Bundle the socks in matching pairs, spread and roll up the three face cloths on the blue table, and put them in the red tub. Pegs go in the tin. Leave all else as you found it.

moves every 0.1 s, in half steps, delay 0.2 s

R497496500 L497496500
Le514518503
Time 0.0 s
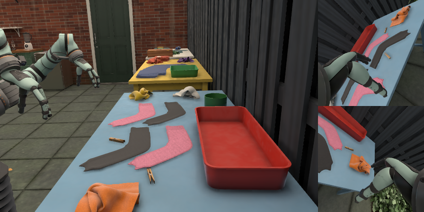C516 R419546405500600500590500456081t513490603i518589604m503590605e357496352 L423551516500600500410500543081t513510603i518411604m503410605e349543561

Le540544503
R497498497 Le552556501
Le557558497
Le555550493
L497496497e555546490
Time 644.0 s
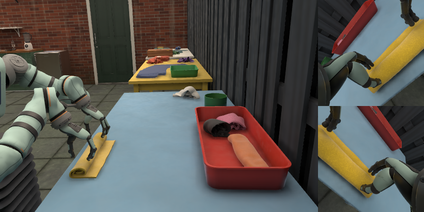C516 R436591430491600500600509495040t513513604i518565605m503566605e400571363 L438590472491600500401491505039t513486604i518435605m504435605e404573540

R477502500499500487500 L477500500500500489500
R483500503500500492500 L483502500500500492500
R489500503500500494500 L487500499500500494500
hold
L497498500
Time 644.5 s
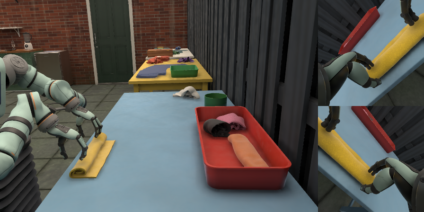C516 R431591430504600500600496495040t513513604i518565605m503566605e397574362 L432591472503600500400503505039t513487604i518435605m504435605e400577542

R499496499
hold
R497498500 L497498500
R497502500 L499502501
R500506500 L500508500
R500512500 L500512500
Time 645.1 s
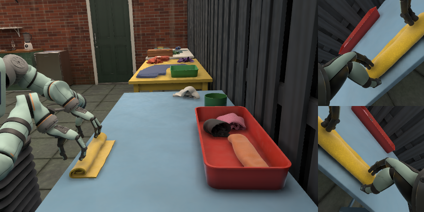C516 R430592430504600500600496495040t513513604i518565605m503566605e396575362 L432592472504600500400504505039t513487604i518435605m504435605e400577542

R500516500 L500516500500498500500
R500520500500500503500 L503520500
R496520499 L497520500
R489514500500500497500 L489516500500500497500
R480510500500500494500 L480510500500500494500
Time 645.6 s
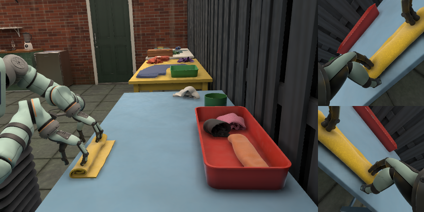C516 R431597430503600500600497495040t513513604i518565605m503566605e394576361 L433597472503600500400503504039t513487604i518435605m504435605e398579542

R473506501500500492500 L473506501499500493500
R467506502499500484500m501498500 L470504501500500486500
R467508502499502479500 L467506502500500477500
R467508502499502473500i499498500 L467508502499500473500
R470508501499500470500m500497500 L470508501497500472500i499502500
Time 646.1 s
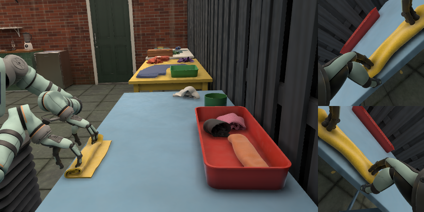C516 R425599430514599499599486495042t513513604i518567605m504567605e390580360 L427599472514599500401514504041t513487604i518433605m504433605e394582544

R473508501497500472500i499497500 L475508500499500470500m500502500
R479510501499500473500 L479508501500500472500
R482510501500500472500m500496500 L482508501500500472500i500503499e496494510
R482508501499500470500i500496500 L483508500499500470500e499494507
R482508501499500473500 L483508500499500473500m499503500e499500504
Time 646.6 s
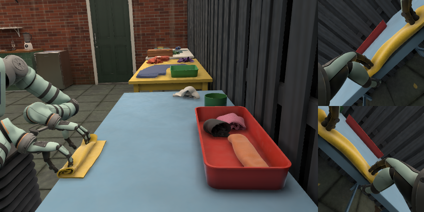C516 R420601430541591498591459495042t513513604i517567605m504567605e385584359 L422601473541591499409541504041t513487604i517433605m504433605e388585547

R484508501499498479500m500496500 L484506501499500479500i500502500
R489506500500498483500 L489504500500500483500
R492504500500500489500 L492502500499500487500
R494502500499500493500 L494502500500500492500m500503499
hold
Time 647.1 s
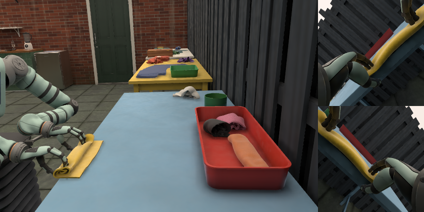C516 R417602431560580497580440496041t513513604i518566605m504567606e384585359 L419603473559580498420559504040t513487604i517435605m503434606e387585548

R497500500i500496500m500496499 L497500500500500500500
hold
Li501501501
Lm501503500
R500500500t500506500i500493499m500493499 L500498500t500494500i500506500m500506500
R501498499t500511500i500488500m500488500 L503496500t500489500i500511500m500511500
R503496500t500512500i500487500m500488500 L503496500t500488500i500514500m500513500
R503498500t500511500i500492500m500501500 L503496500t500489500i500514499m500513499
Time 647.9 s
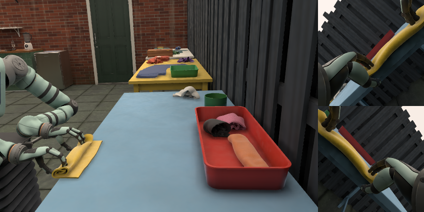C516 R417602431562579497579438496038t513514604i518564606m504565605e383585359 L419603473562579497421562504038t513486604i518436606m504435605e387585548

R503498500t500504500m500497499 L503496500t500495500i500505499m500503499
R503498500t500503499i500491498m500494498 L503498500t500497499i500508498m500504498
R504498499t501506498i499488497m500491499 L503498500t501493497i500511497m500506498
R504496499t501508497i499488496m500492498 L504496499t501491497i500512497
R503496500i499489497 L503496500
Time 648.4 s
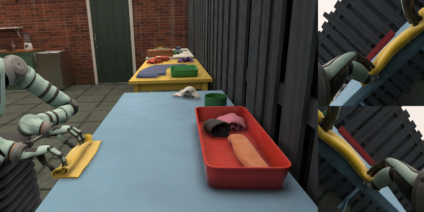C516 R418601431562579497579438496019t513526604i518557606m504559606e384585359 L420601473562579497421562504016t513473604i518445606m503444605e388585548

R503496500 L503496500m500504499
R503496500 L503496500
R504496499 L504496499
R504496499m500496499e508492500 L506496500t500492498
R506496500e508492500 L506496500i499506498
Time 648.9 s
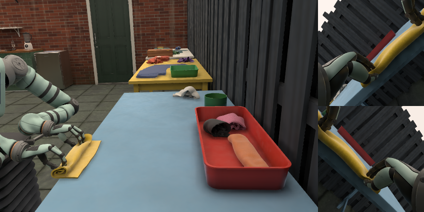C516 R419600430561579497579438497011t513528603i517550605m504554605e385584359 L421600473562579497421562503009t514471604i518451605m504448605e388584548

Rt500506498e506494500 L503496500m500502499
Li499507498m500503499
Rt500506499
Lt499493498
R500498500i500495499m500498500 Lt499492498
Rt501506498i500494498m500497499
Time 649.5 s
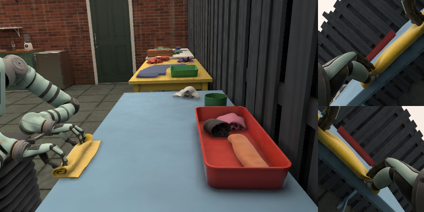C516 R420600430561579497579439496008t513530603i517548605m504552604e386583359 L422600472561579497421561504007t514470604i517452605m503450604e389584548

hold
Rt501507498i500494498m500497499 Li500507497m500503499
Lt499492497
R500496500500500503500 L500496500500500503500
R501492499501500507500 L503492500500500506500i500507498
R503488500503500511500m500497499 L506488500500500511500
R506484500501500516500 L508484500501500518500e510492499
R508482500500502523500i500494498 L510482499501500524500
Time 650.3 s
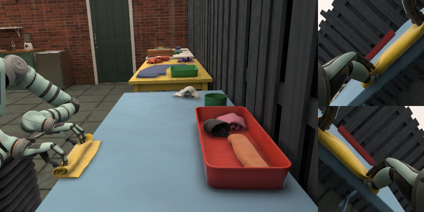C516 R420599430558581497581442496006t513531603i518547605m503550604e386583359 L422599472559581497419559504005t514470604i518453605m503450604e389584548

R511482500500502528500 L511482500500500528500
R514484500503500531500e507500507 L511484500500500531500
R514484500503500531500m500498500e510498510 L513484499502500533500m500502500
R513486499502500533500t500507498e507504516 L514486500502500533500i499506498
R513488499502500533500 L513488499502500533500e511504477
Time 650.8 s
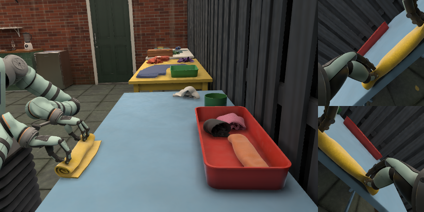C516 R423595430536593498593464495004t513531603i518546605m503549604e386583360 L425595472536593498407536504005t514470604i518454605m503451604e390584546

R514490500502500533500i499495498m500498499 L513490499503500531500t500491497
R514492500502500533500i499494498 L514492500503500531500m500502499
R514494500502500533500e520490514 L516496499502500533500i500506498e523490480
R516496499502498533500t501508498e537464497 L516496499502500533500e540466497
R517496500502498533500e544450487 L516496499502500533500e547450507
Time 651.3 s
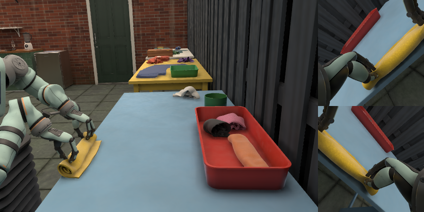C516 R426594430505600500600495494004t513531603i518546604m503548604e387586366 L429594472505600500400505505004t514470604i517455605m503452604e392586539

R517496500502500533500m500498500e544446487 L518496499502500533500e547444510
R518496499502500533500e540446489 L518494499502500533500t500490497e542444508
R518496499503500531500t501509497e534450491 L517496500502500533500e537448506
R517496500503500531500i500494498m500498499e528460497 L517496500500500534500e531456500
R517496497502500533500t501508497e521472507 L518496499499500533500
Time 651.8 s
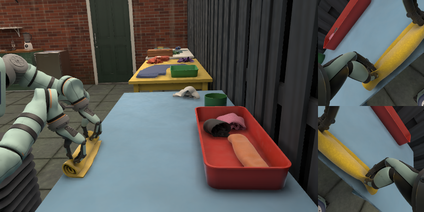C516 R431594430474597501596526495003t513531604i518545604m503547604e399573364 L433594472474597502404474504004t514470604i518455605m503452604e404573540

R518498499502500533500i499495499 L518498499500500531500t500491497
R517500500503500531500t501507498i499496499m500499500 L517500500502500533500
R517502500503500531500 L517502500502500533500t500492497m500501500
R518504499502500533500t501507498 L518504499500500531500t500492498i499504499
R517506497502500533500t501506498i500497499 L517506500500500531500
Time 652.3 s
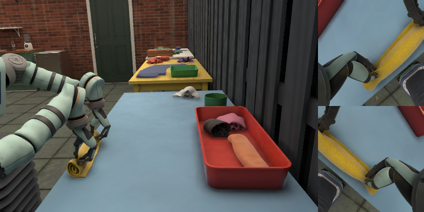C516 R436594430443582503582557496003t512530604i517544605m503547604e406563366 L438594472442581503419442504004t514470604i518455605m503452604e412562536

R516506499503500531500t501504499i500498499e516494530 L517506500500500531500
R514506500503500528500t501503499 L516506499503500528500t500493498
R513506499501500524500i500499500m500500501 L511506500501500524500t500495498i500503499m500501500
R510506499500500517500t500502500 L508504500501500518500t500496499
R506504500500500511500 L506502500501500513500t500497499i500502499
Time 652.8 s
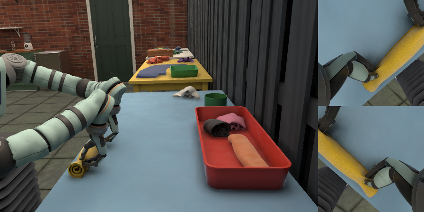C516 R440595429423563504563578497003t512530604i518544605m503547604e410560372 L442596471422563504437422503004t513470605i517455605m503452604e415559530

R503500500500500508500 L503500500499500507500
Lt499497499i500501500
L497498500t499498499m500500501
L497496500501500499500i500501500
L497496500t500498500
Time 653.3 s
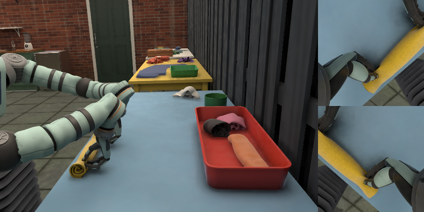C516 R441596429417556504556583498004t512529605i518545605m503547605e412558375 L443596471417556503444417503005t513471605i517455605m503452605e417557527

hold
R497498500500500494500i500499500 L497498500500500494500t500498500i500500499
R494496500499500484500t500501500i500502500m500501500 L497496500500500486500t500499500i500498500m500499500
R494496500499500479500t500499500i500505500m500504500 L497496500499500479500t500502500i500495500m500497500
R497498500499500476500t500498500i500506500 L497496500499500476500i500494500m500496499
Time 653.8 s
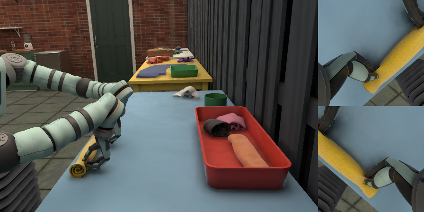C516 R441596429419559504559581497004t512529605i518545605m503547605e411559375 L443597471419559504442419503005t513471605i518455605m503452606e417557527

R499498501499500476500t500497500i500506500m500504500 L499498501500500477500t500504500i500494500m500496500
R500498500499500479500t501497499i500504500 L501498501500500477500
R500500500499500479500t501496499i500504500m500503500 L500500500499500476500t500503499i500497500m500497500
R500500500499500476500 L499498499497500477500t500502500i500498500e487526507
R499498499499500476500t500496500i500503500m500503500 L499498501499500479500t500503500i500497500m500497500
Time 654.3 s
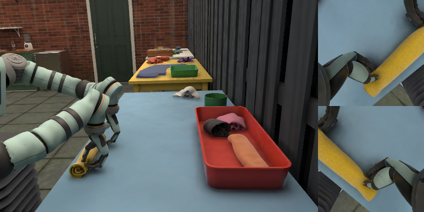C516 R442597429434575503575566496014t513525604i518552605m503552605e408562371 L444597471434575503425434503015t513475605i518447605m503447606e414561531

R500498500499500476500 L499498501500500477500t500502500
R500498500500500477500t500497500i500503500m500503500 L500498500499500476500t500503500i500497500m500497500
R499498501500500477500 L499498499499500476500
R499498501497500477500t501499500 L499498499500500477500t500502500
R500498500497500477500e483524500 L500498500500500477500
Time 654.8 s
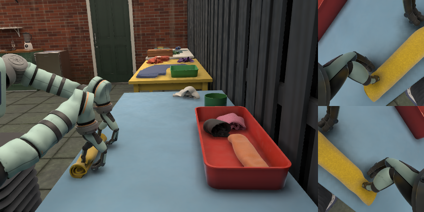C516 R443598429452588503588548496024t512520604i518556605m503556605e405567368 L445598471452588502412452504022t513478605i518443605m503443605e411566535

R497498500500500477500t501501500 L499498501500500477500
R496498501500500477500 L496498501500500477500e482526504
R497498500499500482500t501503500 L496496499499500482500
hold
Rt501504500
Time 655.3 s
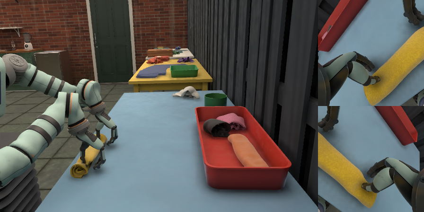C516 R444598429472596502596528495026t513518604i518557605m503557605e401572367 L446598471472596501404472504025t513479604i518442605m503442605e407571537

Rt500504500
hold
Rt500504500
R497496500500500497500 L499494501
R497490500t500504499 L499488501500500497500
R497484500500500494500t500498499i500505500m500506500 L496482501499500493500t500506500i500494500m500495500
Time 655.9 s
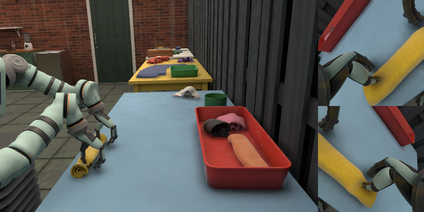C516 R444598429474597501596526495025t513520605i518557605m503557605e400573366 L446598471474597501404474504025t513479604i518442605m503442605e406572537

R494478500500500492500t500493499i500508500m500509500 L494476500500500492500t500509500i500492500m500492500
R487472501499500490500t500491500 L487472501500500489500t500507500
R476470501499500487500t500492500 L473470501500500486500
R465476502499500484500t500497500 L463474500500500483500t500501500
R460484503499500482500 L459482502499500482500
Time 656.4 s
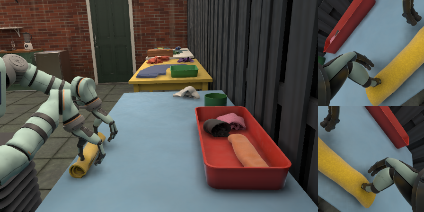C516 R443593429481598501598519495036t513516604i518564605m503565605e401571365 L445593471480598501402480505038t513486605i518435605m503435605e406571539

R462492502499500482500 L459492502499500482500
R467498502499500482500e482520496 L465498502500500483500
R473500501499500484500 L473500501500500486500
R479500501500500489500 L479502501500500489500
R487500501 L486502500
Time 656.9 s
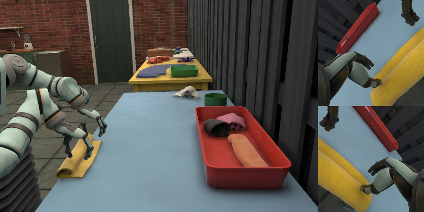C516 R434590430498600500600502495040t513513604i518565605m503566605e398572362 L436590472498600500400498505040t513487605i518434605m503434605e404572543

R493500501500500497500 L492498500500500497500
Le497508497
hold
L499498499
R496494499t500499500i500502500m500501500 L496496499t500501500i500498500m500499500
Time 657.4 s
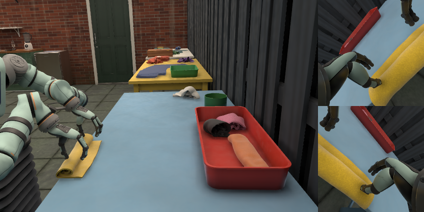C516 R432591430504600500600496495040t513513604i518565605m503566605e396575362 L433591472504600500400504505040t513487605i518434605m503434605e402574543

R492494500 L492496500
R487492501499500501500 L489494500i500499500
R483490500 L486490500
R479488501 L480490500
R476490501500498497500e506488494 L475492500501500499500
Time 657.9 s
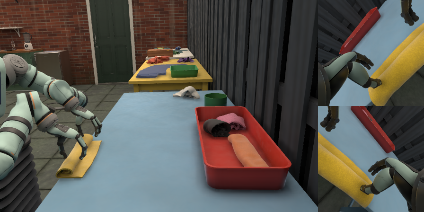C516 R430590430504600500600496495042t513512604i518567605m503567605e397574362 L432591472504600500400504505042t512488605i518433605m503433605e402574543

R473494501500498494500e504488493 L469494500501500496500
R473496501500500494500e500496497 L466498500500500494500
R476500501500502492500 L467502502500500492500
R477504503499500490500 L469504503500500489500
R482510501499500484500 L475510500500500483500
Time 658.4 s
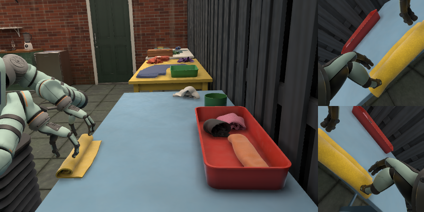C516 R424589430507600500600493496043t513512604i518567605m503567605e398572361 L425590472507600500400507505042t512488605i518433605m503433605e401574543

R486518500500500477500 L483518500500500477500e473526507
R489524500499500473500 L489524500499500473500e475520514
R492526500499500473500 L493526499499500473500e487502518
R494528500499500473500 L494528500499502473500
R496530501499500473500 L496528501499502473500
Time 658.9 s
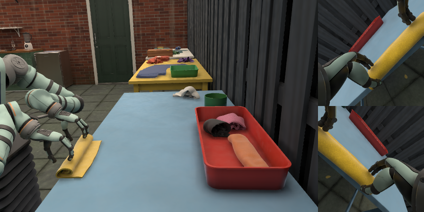C516 R421594430525597499597475496043t513512604i518567605m503567605e393577360 L420594472525597499403525504043t512488605i518433605m503433605e395580544

R493528501500500475500e487512496 L496528501499500473500
R489524500499500473500e477522497 L492524500499500473500
R482516501500500475500e475526500 L489518500499500476500
R476510501499500479500i500498500e472526500 L489508500499500479500m501500500
R480506500499500484500m501497499e475524500 L490504499499500484500e490512499
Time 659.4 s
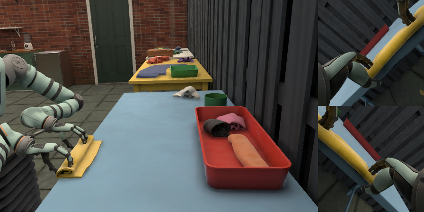C516 R420601430549587497587451496044t513512604i518569605m503569606e390579359 L420602473549587498413549505043t512488605i518432605m503433605e394579547

R486504500499500487500i500496500e482516499 L492502500500500489500i500502500e486514500
R489502500500500492500m501496499e490510499 L496502501499500493500m500502500
Re496502499
Ri499496500m500496500 L500498500i500503500
R500500500 Lm500503499
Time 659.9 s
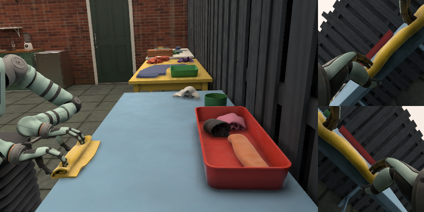C516 R416603430561579497579438497045t513512604i518569605m504569605e384585359 L418603473561579497421561504044t512488605i518432605m504431605e392582547

Ri499496500m499496500
Ri500496500
Rm500496500
R500498500t500505501i500494500m500494500 L500498500t500495500i500506500m500505500
R503498500 L503496500i500505500
R504498499 Lt500495500i500505500
R504496499t500505500i500494500m500494500 L503496500t500496500i500505500m500505500
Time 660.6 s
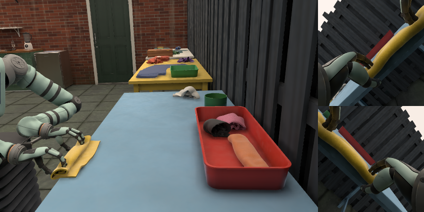C516 R416602431562579497578438496040t513514605i517566606m503566606e383585359 L418603472562579496421562504040t513486605i518434605m504434605e392582547

R504496499t500505500i500494500 L506494500t500496500i500505500
R504496499t500505500i500494500m500494500 L506494500t500496500i500506500m500505500
R504496499t500505499i500493499m500494499 Lt500496500i499506500m500505500
R504496499t500505499i500492499m500494499 L503494500t500496500i499506500m500505500
R504496499t500505500m500494500 L506494500t500496500i500507500m500505500
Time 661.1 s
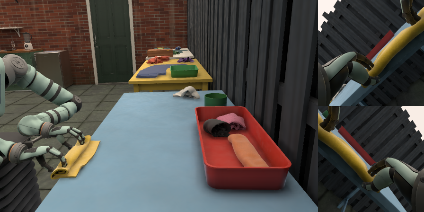C516 R417602430562579497579438497028t513521605i518561606m504561606e384584359 L419602472561579496421562504028t513480605i518439606m504439605e393581547

R503496500i500494500m500494500 L506496500t500495500i500508499m500505500
R503496500t500503500i500494500m500494500 L503496500i500508499m500505500
R506496500t500506499i500493499m500493499 L503494500t500495500i500508499m500505500
R506496500t500507499i500491499m500493499 L506494500t500495500m500506500
R506496500t500505499m500493499 Lt500494499m500506499
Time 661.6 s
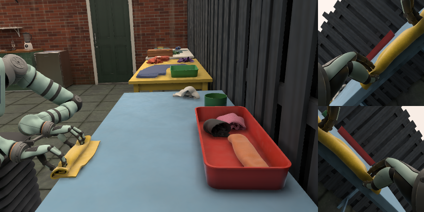C516 R418601430562579497579438496019t513524605i518555606m504556606e385583359 L420601472562579497421562504017t513475605i518447606m504445606e393580547

R504496499i500496499m500497499 L503496500t500495499i499503499
R504496499t501510498i500493498m500495498 L506494500t500493498i499505499m500503499
R506496500t502514496i499491496m500494497 L506494500t500489497i499508498m500504498
R506496500t502514496i499491497 L506494500t500487496i500509497m500504498
R504496499
